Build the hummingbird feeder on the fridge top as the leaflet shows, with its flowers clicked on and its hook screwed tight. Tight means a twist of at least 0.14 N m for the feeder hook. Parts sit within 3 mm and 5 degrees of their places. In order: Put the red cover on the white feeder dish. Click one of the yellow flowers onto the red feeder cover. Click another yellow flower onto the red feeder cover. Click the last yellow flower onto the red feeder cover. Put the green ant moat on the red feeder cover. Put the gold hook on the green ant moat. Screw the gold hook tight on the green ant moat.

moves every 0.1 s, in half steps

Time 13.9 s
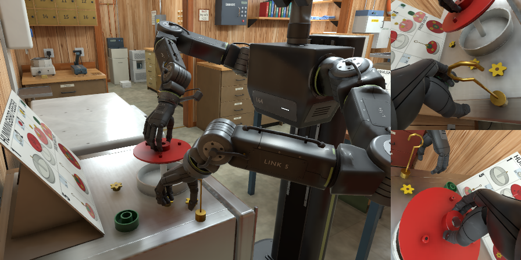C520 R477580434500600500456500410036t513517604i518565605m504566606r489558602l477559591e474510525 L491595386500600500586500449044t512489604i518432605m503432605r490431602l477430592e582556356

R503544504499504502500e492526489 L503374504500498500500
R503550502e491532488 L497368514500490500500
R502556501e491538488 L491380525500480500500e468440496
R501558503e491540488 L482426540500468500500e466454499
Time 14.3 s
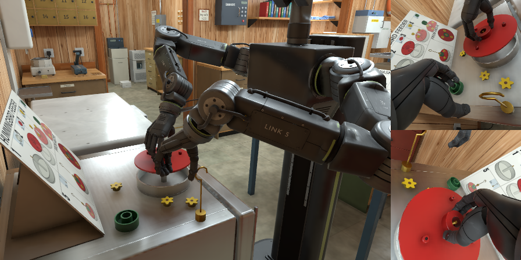C520 R477589434500600499454499411036t513517604i518565605m504566606r489558602l477559591e473515524 L491574388500600500588500453044t512489604i518432605m503432605r490431602l477430592e579548355

R501556503e492540489 L477478549500458500500e465476506
R503546504e493534492 L473524556500452500500e462500511
R503536502t501522494i499487498m500490498e496524491 L473546561500448500500
Rt500508499i500496500m500496500r500499500e498516492 L473556561499448502500
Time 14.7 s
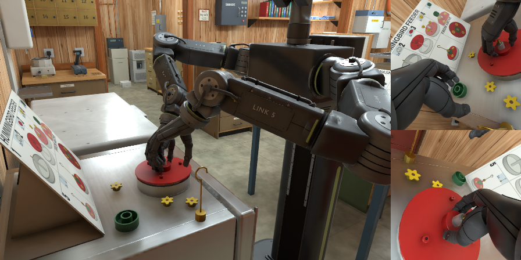C520 R477597435500600500454499411036t513517604i518565605m503566606r489558602l477559591e471520522 L487574396501600500597499475044t512489604i518432605m503432605r490431602l477430592e574546356

Rt500499500i500501500m500501500r500501500l500501500 L473562561499448502500e445514524
Rt500499500i500501500m500501500r500502500l500502500 L475576557499452502500e449522526
Rt500501500i500500499r500501500l500501500 L478590552499456502500e450522527
Rt500501500i500500499r500501500l500501500 L484592537499470502500
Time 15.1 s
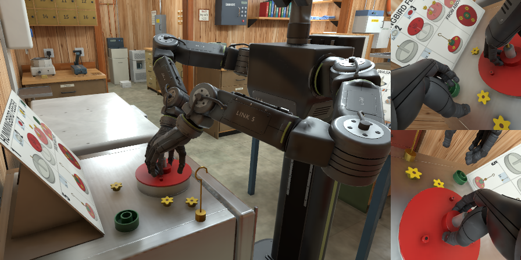C520 R477598435499600499454499411040t513514605i518567605m503568606r489559602l477561591e471521522 L483583403501600499600499499044t512489604i518432605m503432605r490431602l477430592e566549360

R502496501t500497500i500503500m500504500r500504500l500504500 L493584521502482501500
R502476501t500488499i500510500m500510499r500513500l500514500 L500558509
R501448503t500485499i500512500m500512499r500514500l500515500
R497418514500496500500t500491500i499507500m500506499r500511500
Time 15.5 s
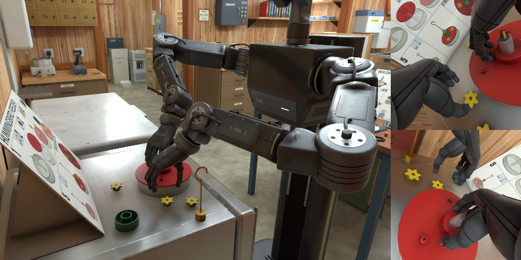C520 R477595435499600499454499411058t513505604i518576605m503576605r489570602l476574592e472520523 L481596407500600500600500510044t512489604i518432605m503432605r490431602l477430592e564553362

R488402530500492500500t500497500i499500500m500499500e518430554
R477406558500482500500t500501500m500497500l501501500e526434581
R463420583500476500500i500498500e530454606
R455438601500470500500e532492628 L501498503
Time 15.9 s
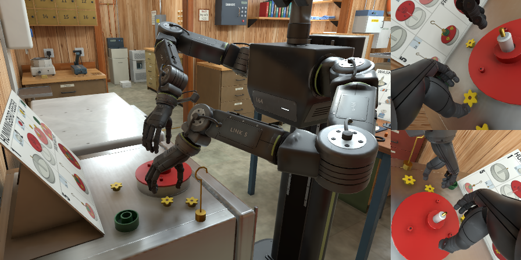C520 R475583440499600499459499409061t513502604i517576605m503576605r489575602l477577591e475510534 L481596407500600500600500510044t512489604i518432605m503432605r490431602l477430592e564554362

R451450612500466500500e536514632
R449458616501464498500e540532630
R448460618501464498500e543536616
R449464616501464498500
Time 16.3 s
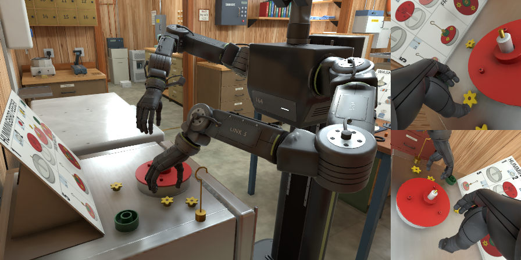C520 R466574460499600500478499403060t513503604i517576605m503576605r489575602l477576591e481513554 L481596407500600500600500510044t512489604i518432605m503432605r490431602l477430592e564554362

R452464611500464500500
R461470595500468500500
R469476576500476500500
R480486548502484501500
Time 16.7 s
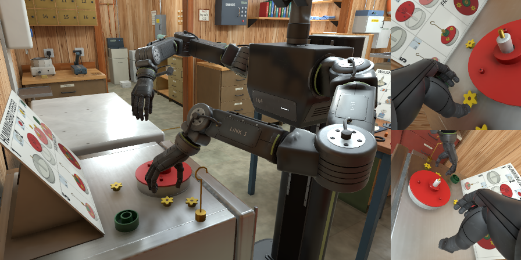C520 R459569475499600499495499400060t513503604i517576605m503576605r489575602l477576591e488519567 L481596407500600500600500510044t512489604i518432605m503432605r490431602l477430592e564554362

R490492526
hold
hold
hold
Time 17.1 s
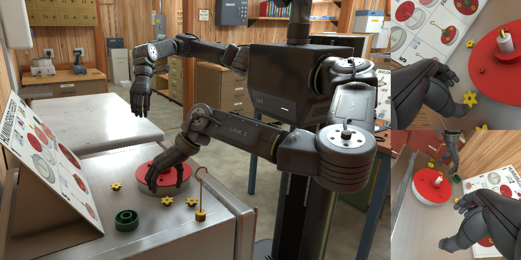C520 R457568479499600500498500400060t513503604i517576605m503576605r489575602l477576591e489520568 L481596407500600500600500510044t512489604i518432605m503432605r490431602l477430592e564554362

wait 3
R504498497
hold
R504498497
hold
hold
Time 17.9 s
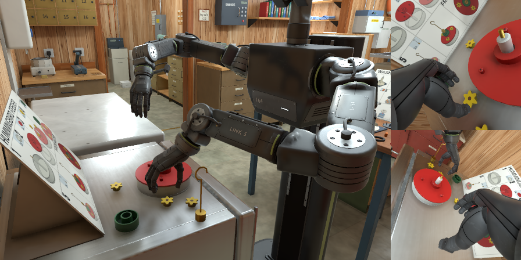C520 R458568478499600500498500400060t513503604i517576605m503576605r489575602l477576591e489520568 L481596407500600500600500510044t512489604i518432605m503432605r490431602l477430592e564554362

L503518499
L502534497499500502500
L502544497
L503544499
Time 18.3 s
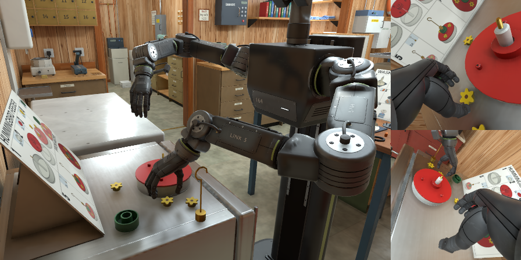C520 R458568478499600500498500400060t513503604i517576605m503576605r489575602l477576591e489520568 L481601407500600500600500510044t512489604i518432605m503432605r490431602l477430592e565556363

L503540499
L504534500
L503524499
hold
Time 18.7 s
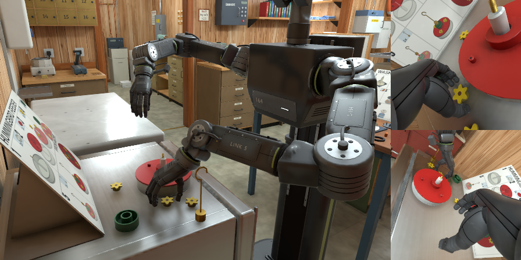C520 R458568478499600500498500400060t513503604i517576605m503576605r489575602l477576591e489520568 L481606407500600500600500510044t512489604i518432605m503432605r490431602l477430592e565559363

hold
Lt501497500i500503500m500502500r500503500l500502500
Lt501494500i500505500m500504500r500505500l500504500
Li500505500m500504500r500505500l500504500
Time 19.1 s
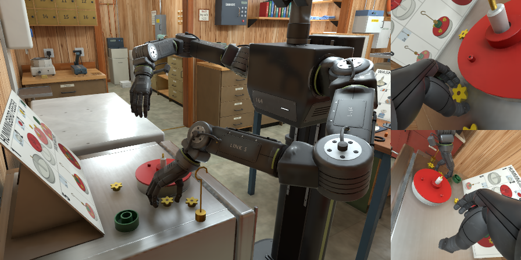C520 R458568478499600500498500400060t513503604i517576605m503576605r489575602l477576591e489520568 L481607407500600500600500510038t513486604i518436605m503435605r490435602l477433592e565559363

Lt500496500i500504500m500504500r500505500l500504500
Lt500497500i500502500m500501500r500503500
Lt500493499i500504499m500501500
Lt500497500i500503500m500504500r500503500l500504500
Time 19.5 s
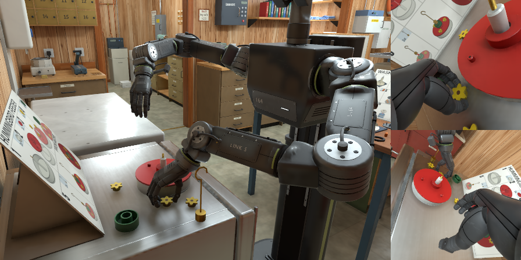C520 R458568478499600500498500400060t513503604i517576605m503576605r489575602l477576591e489520568 L481607407500600500600500510030t513481604i518439605m503437605r490438602l477436592e565559363

Lt500499500i500502500r500505500l500504500
Lt500502500i500499500m500504500r500505500l500504500
Lt500497500i500501500m500499500l500504500
Lt500491499i500503500m500499500
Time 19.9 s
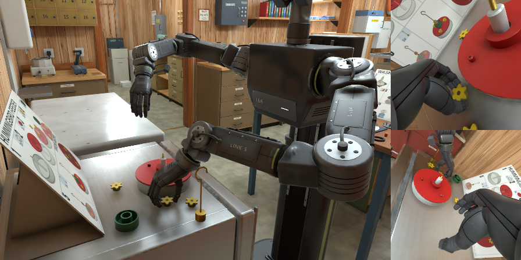C520 R458568478499600500498500400060t513503604i517576605m503576605r489575602l477576591e489520568 L481607407500600500600500510030t513481605i518439605m503439605r490443602l477441592e565559363

Lt501487497i500506499m500501499
L502494501m500503499
L502472501i500508498m500505499r500502500l500501500
L502446501e492470493
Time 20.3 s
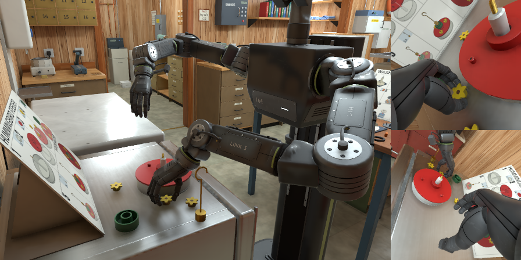C520 R458568478499600500498500400060t513503604i517576605m503576605r489575602l477576591e489520568 L481606407500600500600500510027t513479604i518439605m503439605r490444602l477443592e565559363

L502416505500506500500e487454490
L499398511500516500500
L496412520500528500500
L492440527500538500500
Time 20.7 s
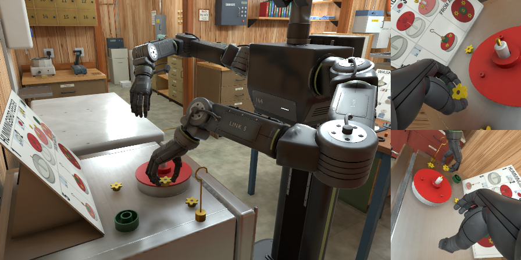C520 R458568478499600500498500400060t513503604i517576605m503576605r489575602l477576591e489520568 L480591409500600500600501501027t513479604i518440605m503439605r490446602l477443592e564552362

L490468534500544500500
L489484535500546500500
L488490537500548500500
L488492537500548500500
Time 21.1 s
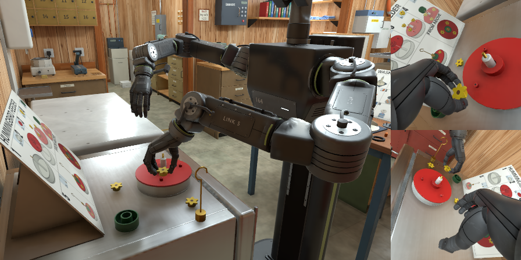C520 R458568478499600500498500400060t513503604i517576605m503576605r489575602l477576591e489520568 L478588414500600499597500476027t513479604i518440605m503439605r490446602l477443592e561549363

L488494537500548500500
L489496533502544501500
L492502527502538501500
L494510519501528503500
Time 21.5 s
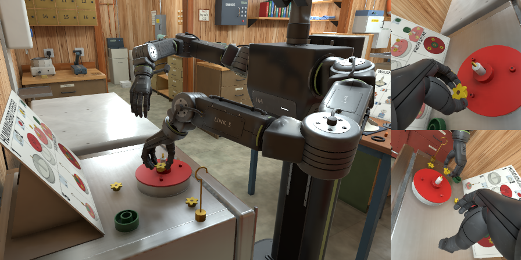C520 R457568478499600500498500400060t513503604i517576605m503576605r489575602l477576591e489520568 L477588419500600500590500456027t513479604i518440605m503439605r490446602l477443592e558549365

L498510512
hold
hold
hold
hold
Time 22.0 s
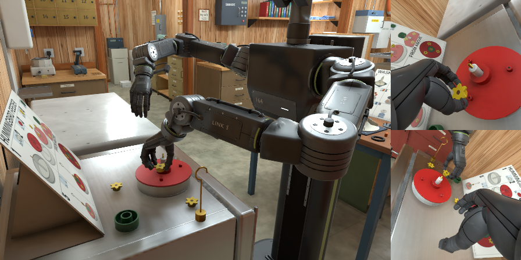C520 R458568478499600500498500400060t513503604i517576605m503576605r489575602l477576591e489520568 L476590421499600500586501449027t513479604i518440605m503439605r490446602l477443592e557550365

L505514498499500502500t501483496i499510498m500506499
L507528499498500503500t502475492i499514497m500508498e505508498
L507534499497500505500i499515496
L507530499t502475491i500516496m501509497l500501500
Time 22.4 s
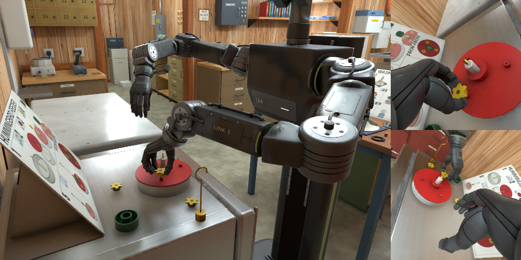C520 R457568478499600500498500400060t513503604i517576605m503576605r489575602l477576591e489520568 L476593421498600499586501449026t513478604i517440605m503439605r490446602l477443592e558551365

L504526500
L503522499
L503520499
L503518499
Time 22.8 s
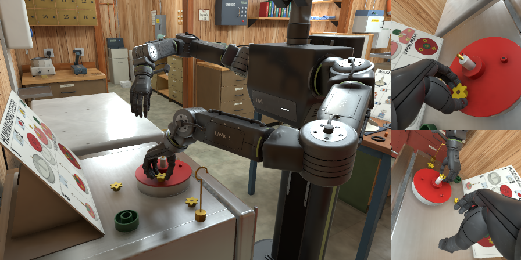C520 R458568478499600500498500400060t513503604i517576605m503576605r489575602l477576591e489520568 L477597421497600498586502449026t513478604i518440605m504439605r490446602l477444592e558553365

hold
hold
L503500499
L502494501
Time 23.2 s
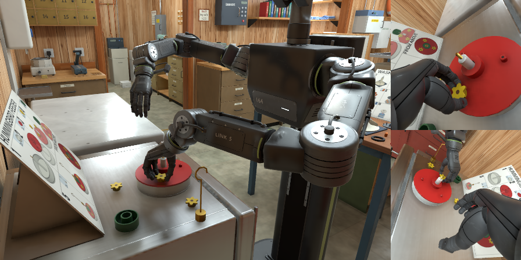C520 R458568478499600500498500400060t513503604i517576605m503576605r489575602l477576591e489520568 L477597421496600498586502449026t512478604i518440605m504439605r490446602l477444592e558553365

L503492499
hold
hold
hold
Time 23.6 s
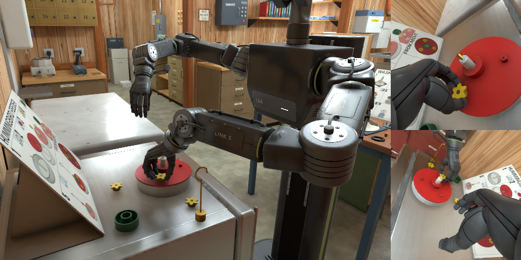C520 R457568478499600500498500400060t513503604i517576605m503576605r489575602l477576591e489520568 L477597421497600498586502449026t512478604i518440605m504439605r490446602l477444592e558553365

Lt504475491
hold
L502498501
hold
L502500501t502481494i499512497m500507498
Lt501493498i499504499m500503499
Lt500501500i500499500m500499500r500499500l500499500
Lt500501500i500499500m500499500r500498500l500498500
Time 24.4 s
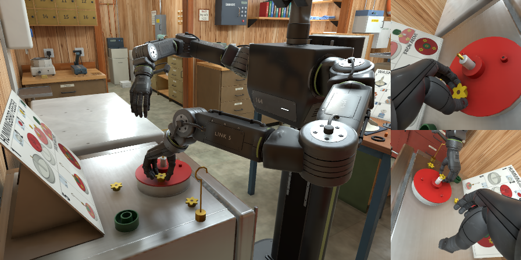C520 R458568478499600500498500400060t513503604i517576605m503576605r489575602l477576591e489520568 L477597421497600498586502449027t513479604i518439605m504439605r490446602l477444592e558553365

Lr500499500l500499500
Lt500500499i500499500m500499500r500498500l500498500
Lt500504500i500496500m500496500r500496500l500495500
Lt500509500i500493500m500493500r500489500l500489500
Lt500507500i500496500m500495500r500491500
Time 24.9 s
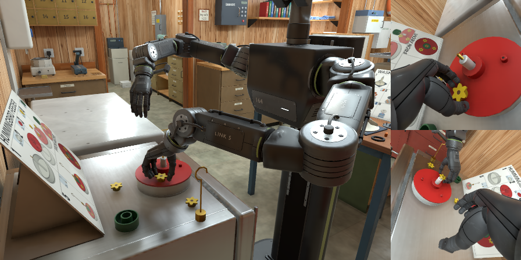C520 R458568478499600500498500400060t513503604i517576605m503576605r489575602l477576591e489520568 L477597421497600498586502449040t513486604i518433606m504433605r490437602l477435592e558553365

Lt500504500i500499500m499499500
R505500496t500501500 L503494499m499502500
R515506477500506500500 L504470500i499501500
R530514455500512500500t500502500i500499500r500499500l499500500e483480472 L505438498t500499500
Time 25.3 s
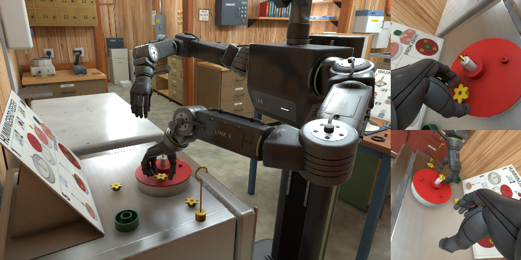C520 R458569477499600500497500400060t513503604i517576605m503576605r489575602l477576591e488520568 L477595421497600498586502449042t513488604i518434606m503434605r490434602l477432592e558552365

R545524427500518500500m500499500 L510404494
R557532406500522500500t500502500i500498500m500498500r500498500l500499500 L519382483
R565536392500526500500m500498500 L538380461501500498500
R569538385498528499500t500502500i500498500m500497500r500498500e455458392 L556392437
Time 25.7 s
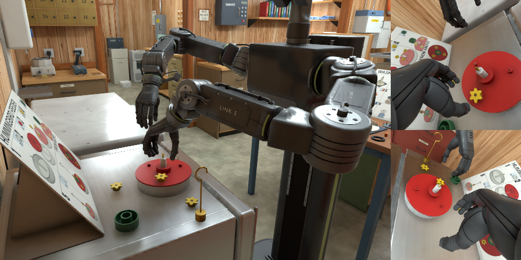C520 R465573465499600501486501401056t513505604i517574605m503574605r489574602l478573592e483515559 L479580419496600498586502450041t513488604i517434606m503434605r490434602l477432592e559545362

R572538382498528499500m500498500l499501500 L575418414
R572540382497528501500t500502500i500498500m500498500r500498500l499501499 L587440397
R572540382497528501500l500499500 L595458388502502497500e621476455
R573540381497528501500t500502500i500498500m500498500r500498500l500500499 L597468384
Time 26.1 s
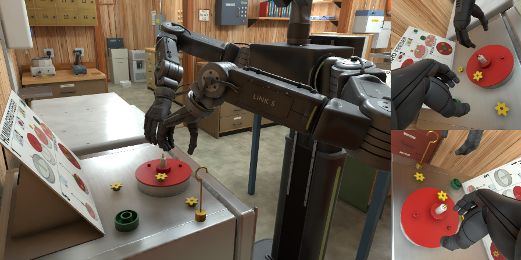C520 R475579446500600501471501404052t513507604i517572605m503572605r489572602l477572592e476510539 L490569404497600499586502449041t513488604i517434606m503434605r490434602l477432592e574540355

R572540382496528500500t500507500i500497500 L596470384
R572540382496528500500t500502500m500498500r500498500l500500499e486530344 L596472386500502496500
R571540381496528500500e498532343 L596472386
R571540381497528501500t500499500i500499500m500498500l500499500 L593472391
